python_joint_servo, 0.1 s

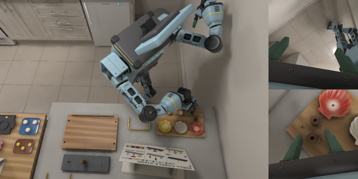R joints 91 9 -97 93 -140 77 85, 523 39 63, 56 7 -82, 13 -99 0, 53. L joints 117 4 49 131 53 110 34, 130 477 374, -1 0 -100, 0 -100 0, 110. Torso joints 483. Base. Camera 591 -582 1378, -34 30 -89, 69 73 -2
right.servo_j([1.582, 0.163, -1.686, 1.623, -2.450, 1.338, 1.480])
right.gripper.move(0.053)
left.servo_j([2.043, 0.072, 0.861, 2.279, 0.922, 1.918, 0.593])
left.gripper.move(0.110)
torso.move(0.483)
base.move(0.000, 0.000, 0.000)

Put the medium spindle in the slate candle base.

right.servo_j([1.570, 0.160, -1.692, 1.610, -2.463, 1.325, 1.481])
